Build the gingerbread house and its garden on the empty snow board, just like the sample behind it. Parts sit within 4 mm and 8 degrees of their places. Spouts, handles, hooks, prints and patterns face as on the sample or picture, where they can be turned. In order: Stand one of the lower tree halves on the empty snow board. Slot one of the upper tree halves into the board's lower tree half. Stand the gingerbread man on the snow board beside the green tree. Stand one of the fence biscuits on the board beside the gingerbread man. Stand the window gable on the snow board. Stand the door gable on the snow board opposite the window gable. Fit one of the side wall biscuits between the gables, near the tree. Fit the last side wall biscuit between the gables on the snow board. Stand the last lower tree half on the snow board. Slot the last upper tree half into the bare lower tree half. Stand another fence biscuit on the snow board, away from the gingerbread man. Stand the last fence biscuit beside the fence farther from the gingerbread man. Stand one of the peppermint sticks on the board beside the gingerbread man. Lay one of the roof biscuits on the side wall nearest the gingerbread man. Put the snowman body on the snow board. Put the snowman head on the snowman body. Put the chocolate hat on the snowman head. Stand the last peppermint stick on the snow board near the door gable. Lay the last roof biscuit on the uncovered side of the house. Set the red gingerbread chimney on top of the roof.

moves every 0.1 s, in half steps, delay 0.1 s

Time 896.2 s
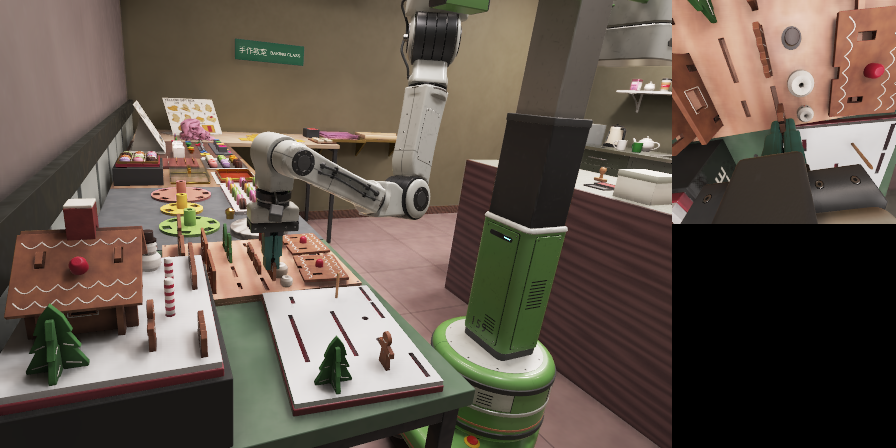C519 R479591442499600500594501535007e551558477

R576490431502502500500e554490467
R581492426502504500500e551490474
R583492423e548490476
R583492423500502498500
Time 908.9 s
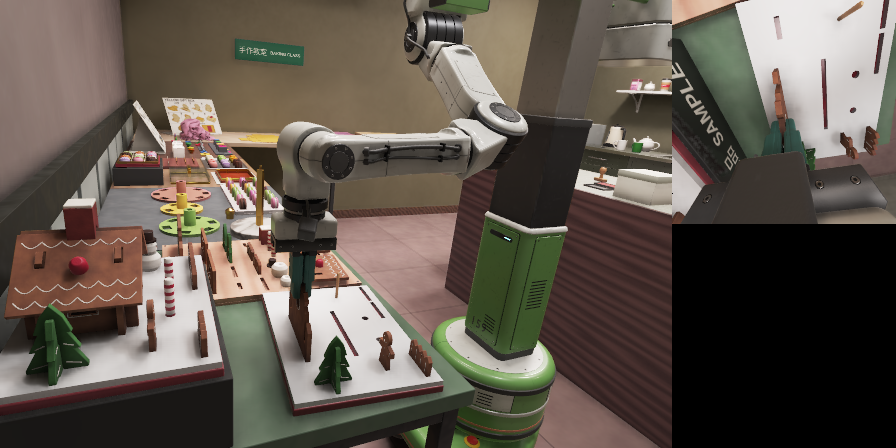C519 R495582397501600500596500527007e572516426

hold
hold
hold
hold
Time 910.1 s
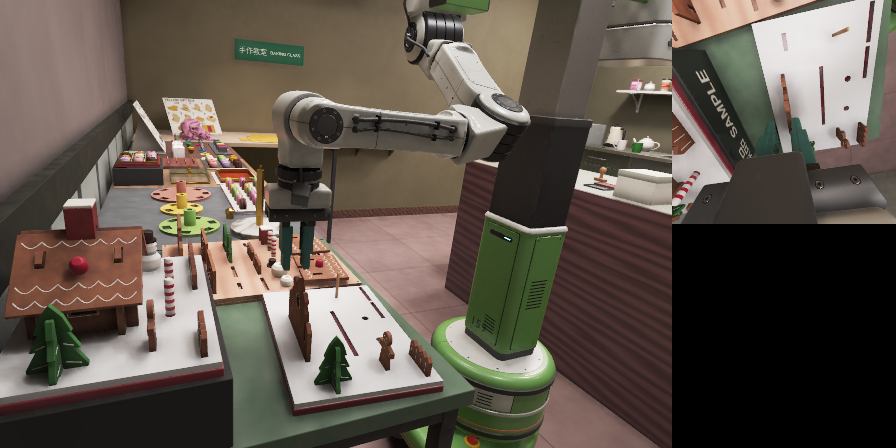C519 R489570404500600500596500527021e568512423

R426498579500498500500e436504499
R428496578500498500500e433504503
R428498578e430508508
R426498579500498500500e427506511
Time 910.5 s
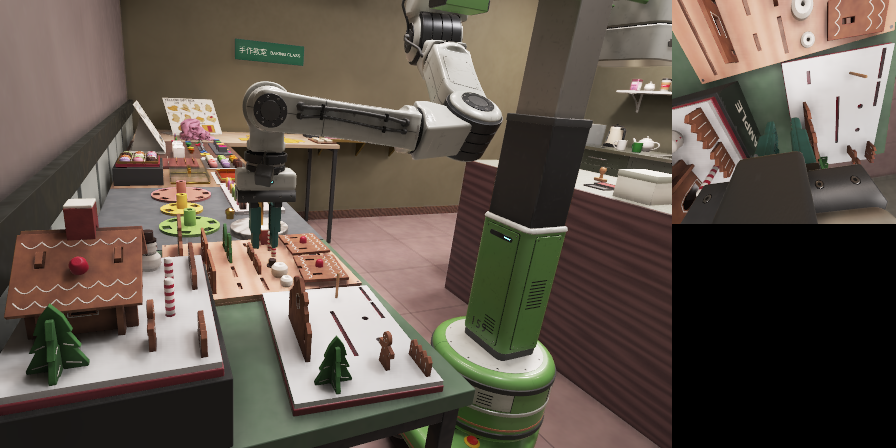C519 R476569418501600500596500529021e558513423

R426498579500496500500e425506513
R426496579e424504516
R428496578500498502500e423502520
R428498578500498502500
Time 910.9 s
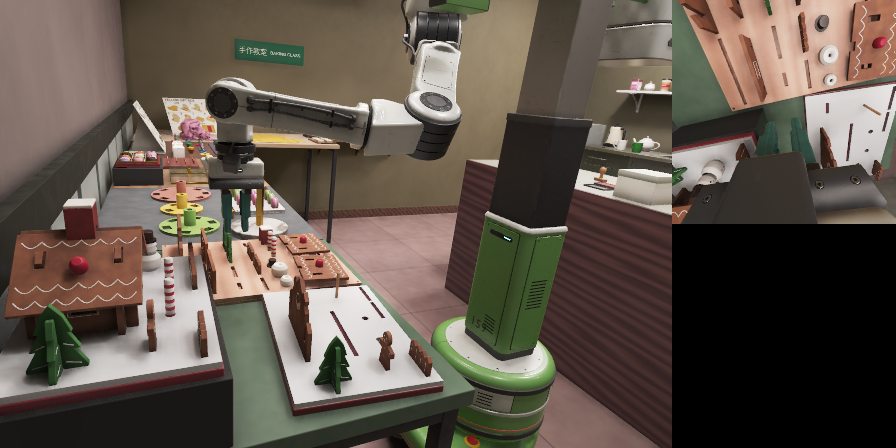C519 R460569434501600500595499531021e542514426

R426498579500498500500
R426498577500498500500
R427496576500498500500
R427496576500496502500
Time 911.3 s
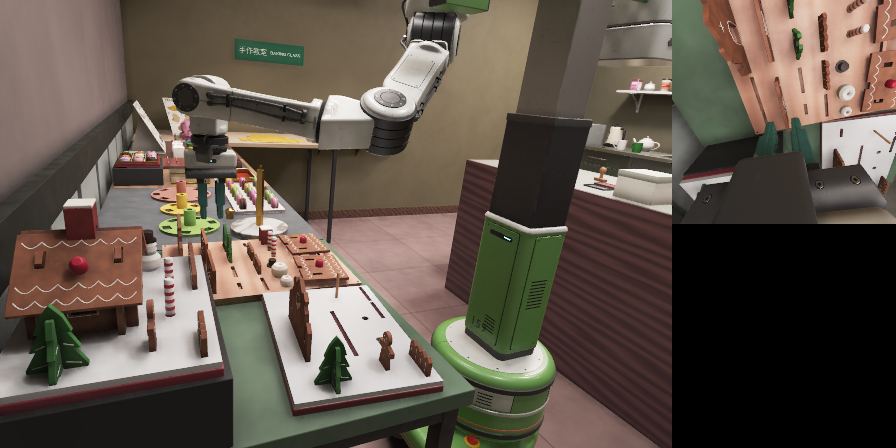C519 R445568451501600500595499532021e525514432

R426496579
R428498578e421484547
R429502576500498502500e424482551
R441512563
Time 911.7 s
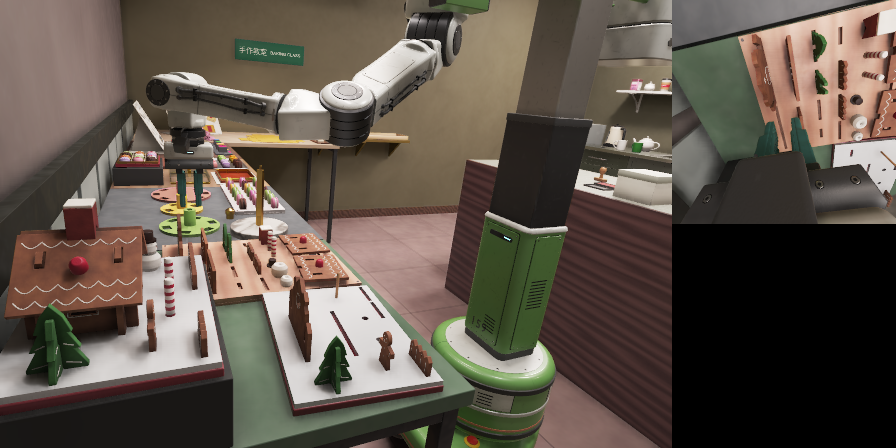C519 R429568467501600500594499534021e508511442

R462528540
R483534516
R497520505
hold
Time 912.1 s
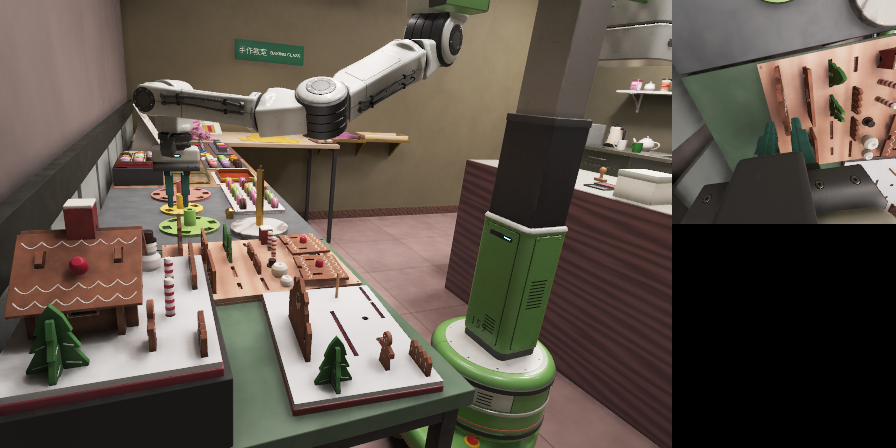C519 R420573476500600500594500535021e499511450

hold
hold
R500512500
R502524500
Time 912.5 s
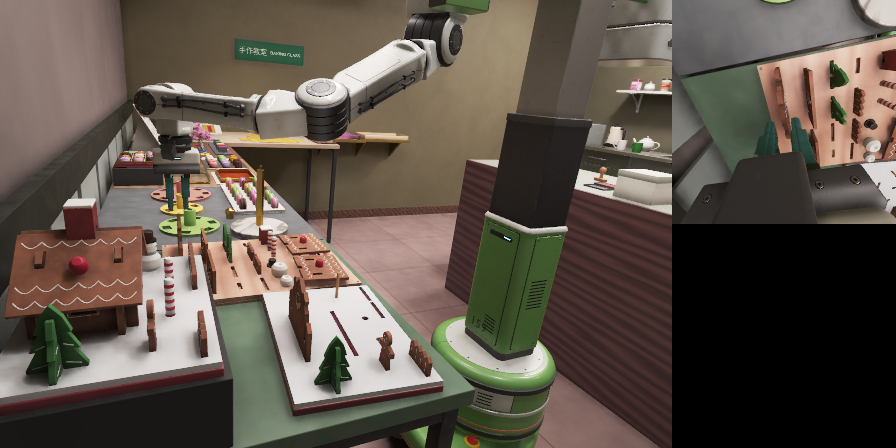C519 R420573476500600500594500535021e499512450

R502534500
R500536500
R500536500
R500530500
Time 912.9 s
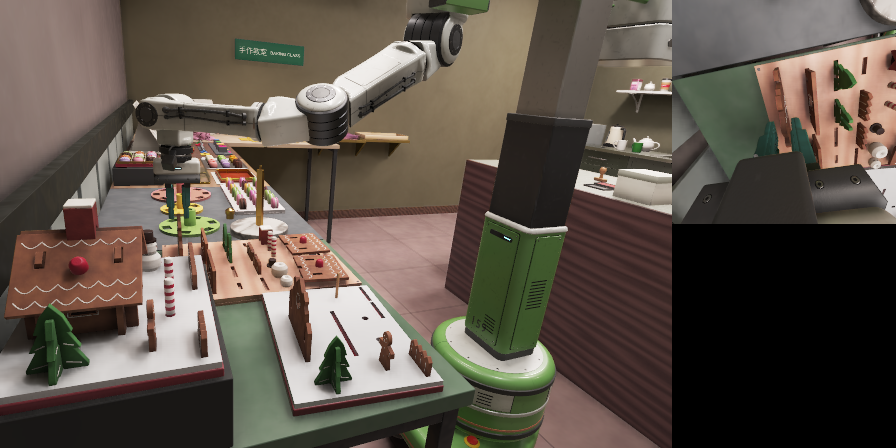C519 R420580476500600500594500535021e499514452

R500516500
hold
hold
R500500500500498500487
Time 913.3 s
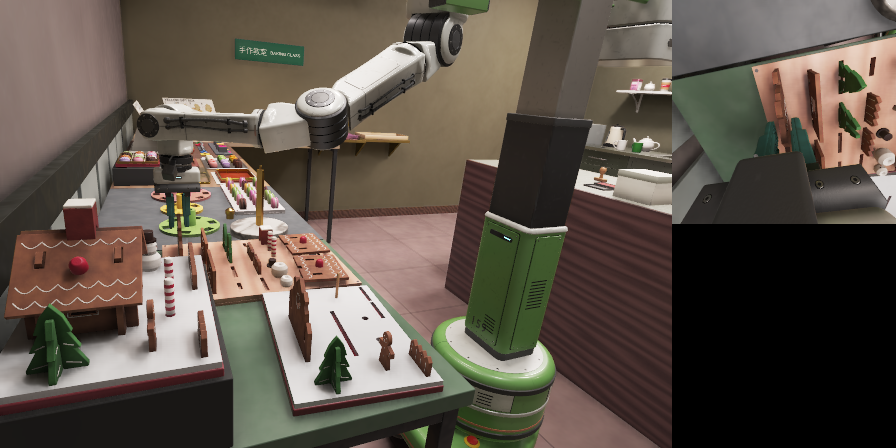C519 R420584476500600500594500535021e500516453

hold
hold
R502498500
hold
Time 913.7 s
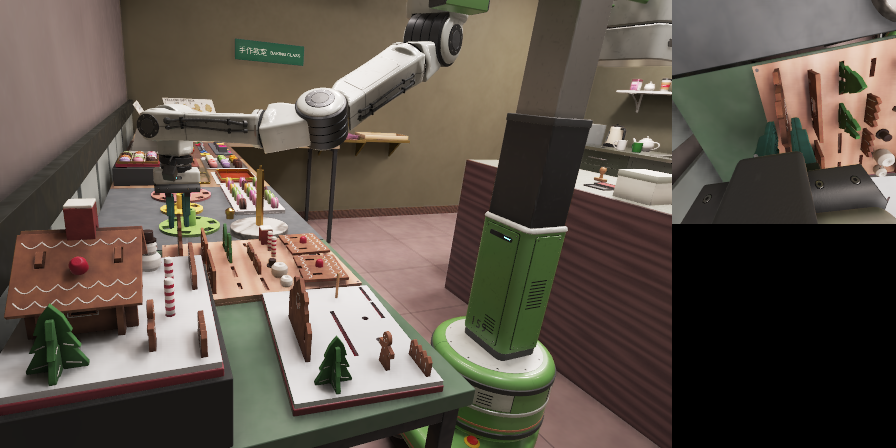C519 R420584476500600500593500536020e500516453

hold
hold
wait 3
R500476500
R501450498
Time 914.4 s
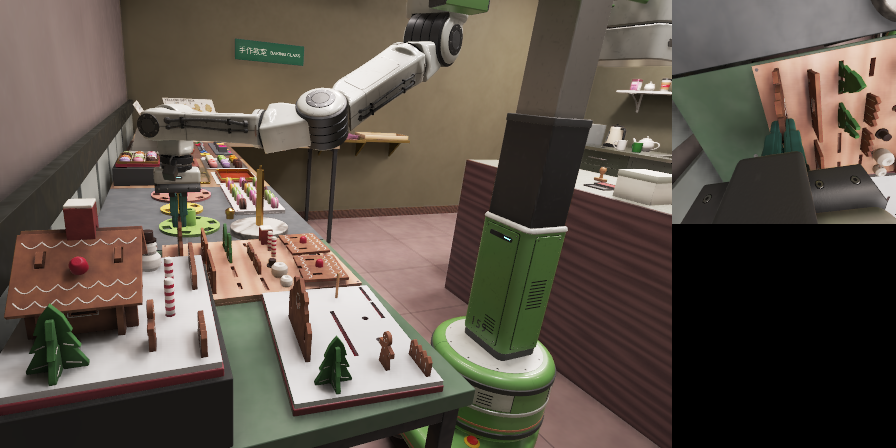C519 R421584476500600500593500535007e500516453

R514422489
R532412478500502500500e522468454
R554422459
R571444444500502498500
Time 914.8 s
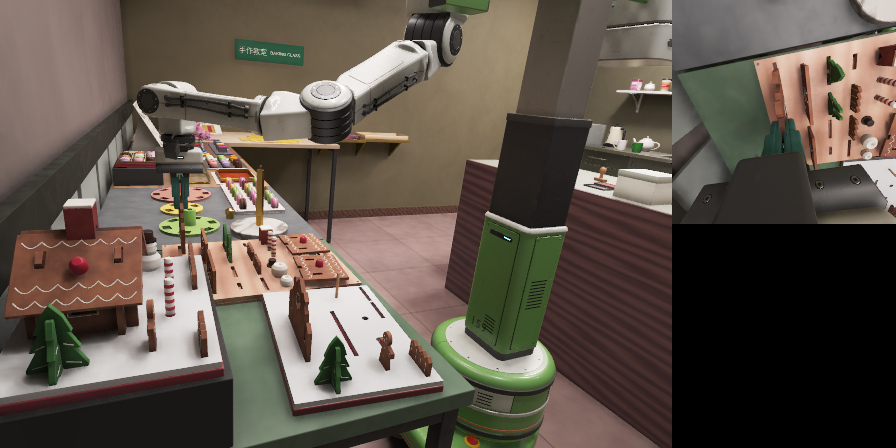C519 R425568473499600500594501535007e505510443

R583466435500502498500
R587476432
R589482432502502500500
R588482430e590500454
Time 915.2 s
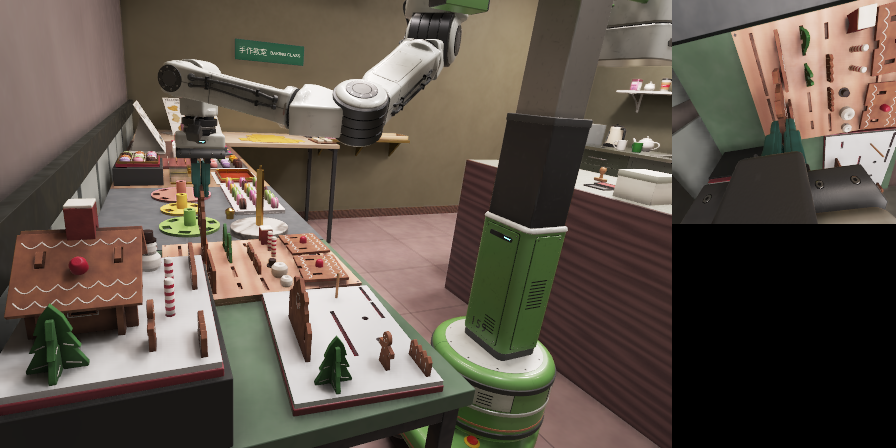C519 R442561460499600500594501534007e523512432

R588482430500502498500
R588482430500504498500e591480458
R587482432e593470460
R586482431e595474468
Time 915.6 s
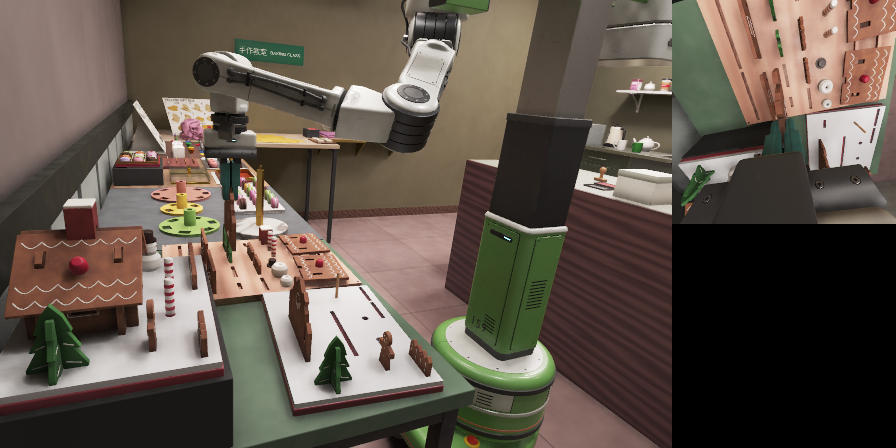C519 R460557445500600500595500532007e542509424

R587482432500502500500e595484478
R587482432
R589480432500502498500
R589482432500502498500
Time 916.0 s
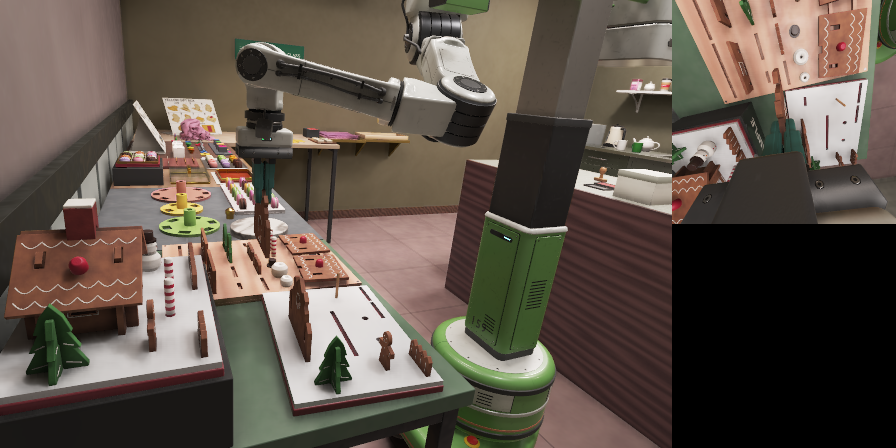C519 R476554433499600500595501531007e558506421

R587482432
R586482431500502500500
R587484432500504500500
R585490433e576480511
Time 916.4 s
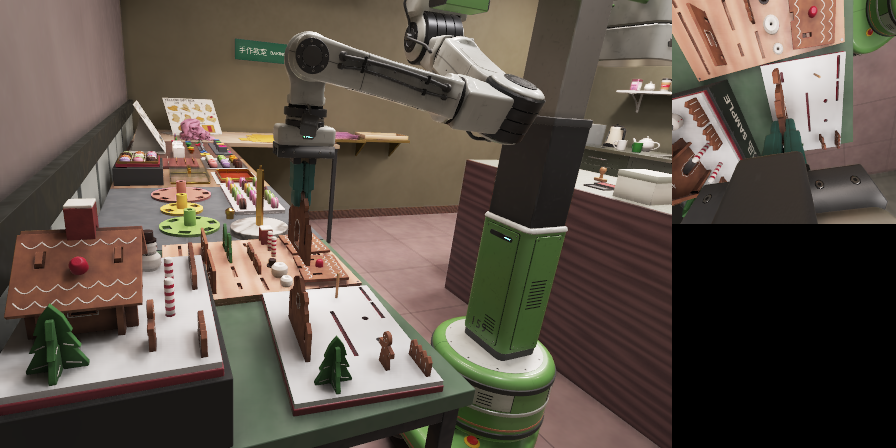C519 R495550418500600500596500529007e577504421

R577508441
R562526451
R543546465500502500500
R528556477
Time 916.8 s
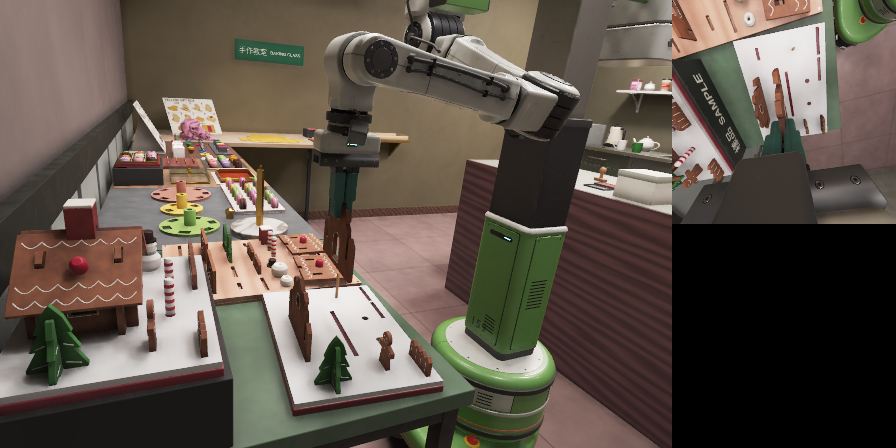C519 R512553405499600500596500528007e592504425

R514564491
R505566497
R500568500
R500566500
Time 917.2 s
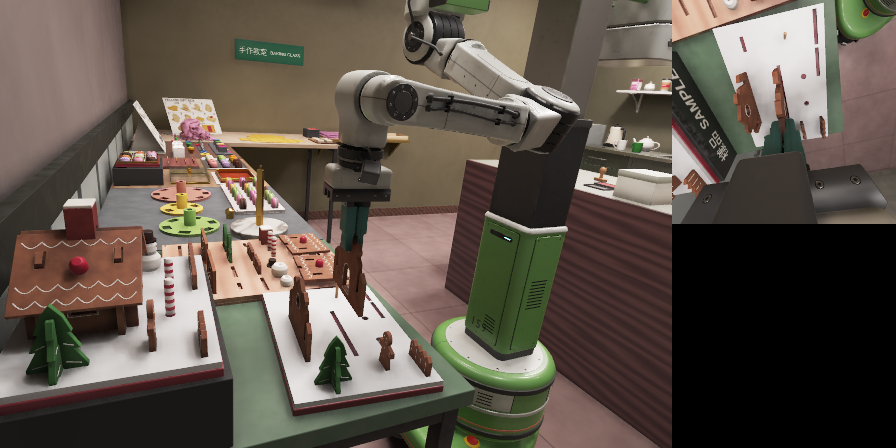C519 R515567403500600500596500527007e593510429

R500562500
R500550500
R500530502
hold
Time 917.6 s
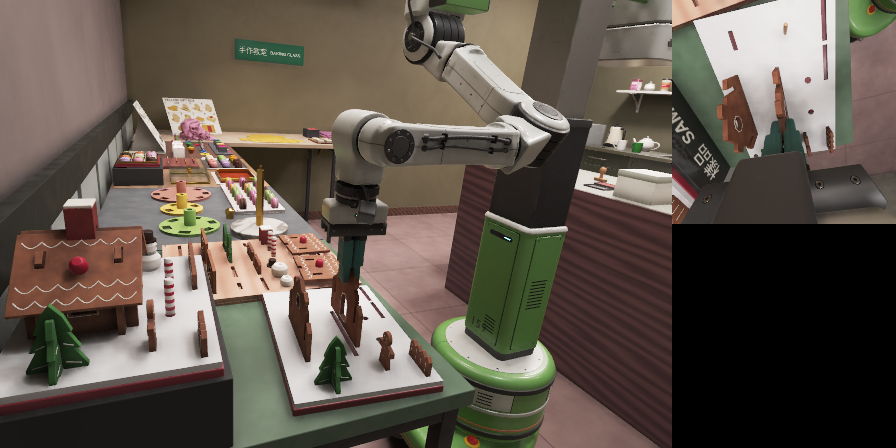C519 R514579403500600500596500527007e592515431

hold
hold
R500500500501500498500
R500506502
R500508502502500500500
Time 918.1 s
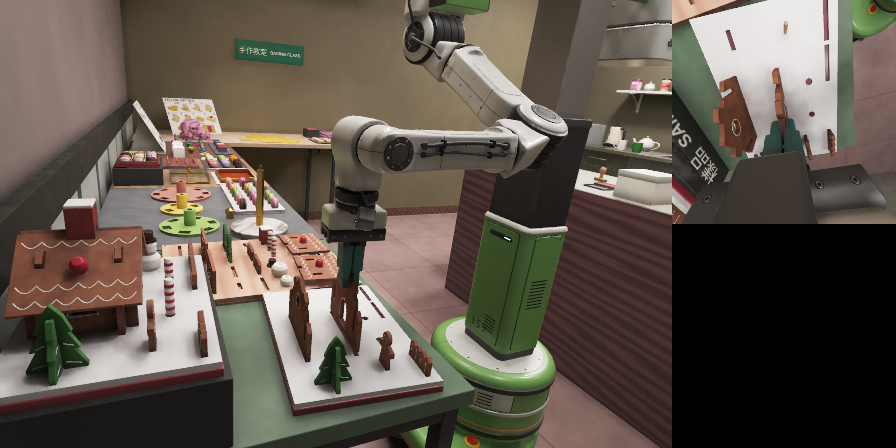C519 R515579403500600500596500527007e592515431

R500508502
R500508500e497496497
R500508500
R500508500
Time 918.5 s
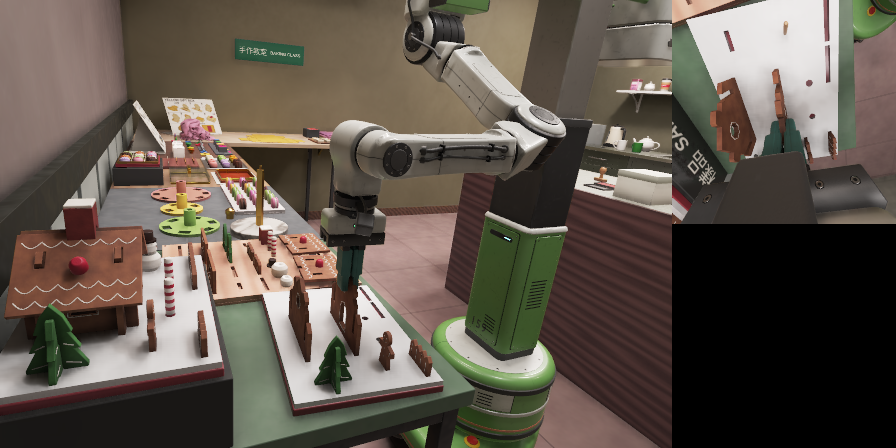C519 R514581403500600501596499527007e592516431

hold
R500502502
hold
hold
R500500500500500498514
